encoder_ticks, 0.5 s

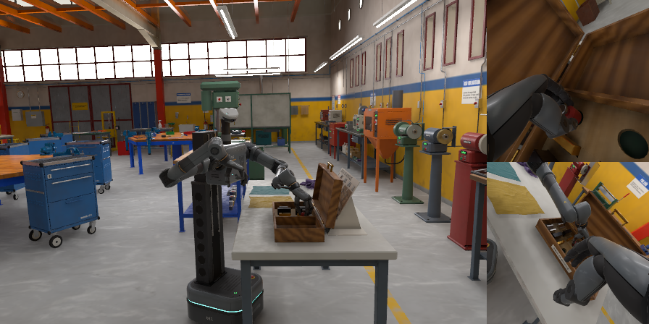R joints -35 69 65 127 117 -91 -30, 342 -419 1046, 1 1 -100, 65 76 1, 60, tips 17 9 124, 27 85 125, 6 85 125, -13 40 67. L joints 72 5 -70 68 31 -68 67, 630 -201 861, 7 -2 -100, -96 27 -7, 23, tips 17 -27 123, 25 -66 125, 6 -68 124, -14 -43 56. Torso joints 581. Base. Camera 1220 -2008 1429, -46 88 -15, 89 46 -3
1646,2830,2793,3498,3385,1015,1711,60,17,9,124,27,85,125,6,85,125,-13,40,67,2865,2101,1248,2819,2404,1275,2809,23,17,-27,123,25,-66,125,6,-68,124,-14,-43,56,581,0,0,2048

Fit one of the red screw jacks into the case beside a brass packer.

1645,2829,2793,3499,3385,1015,1711,59,17,9,124,27,84,125,6,85,125,-13,40,67,2861,2099,1245,2816,2400,1279,2811,8,19,-52,115,24,-54,121,6,-56,119,-13,-43,56,581,0,0,2048
